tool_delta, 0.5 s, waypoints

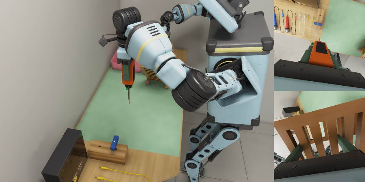R 151 682 1262, -23 68 -70, 21 74 64, 102. L -31 476 678, 0 100 -2, 21 2 98, 42. Base. Camera 992, 0 64 77, 100 0 0

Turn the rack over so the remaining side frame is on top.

R500426644436501498464 L500499500500500500490 B500500500
